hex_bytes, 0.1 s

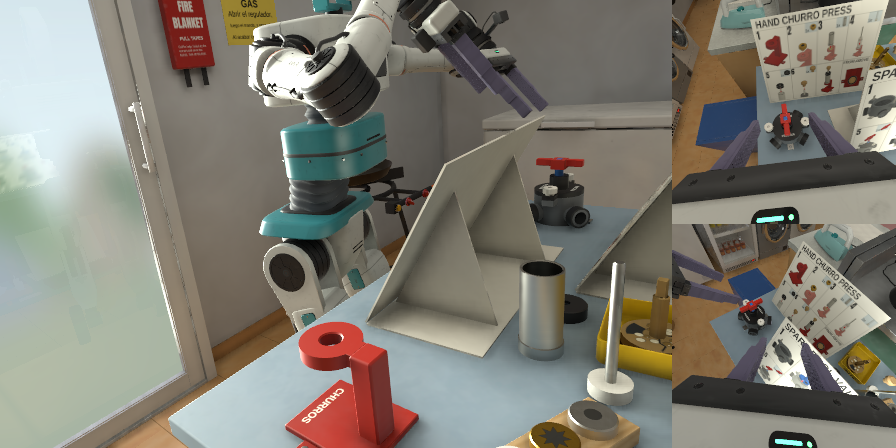R 272 53 882, 63 78 6, 9 0 -100, 64. L 435 126 1083, 50 74 -45, -67 0 -74, 90. Base. Camera 386, -4 31 95, 99 12 0

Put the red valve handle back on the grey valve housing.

8008008008008008007FF8088027F78008008004B3800800800
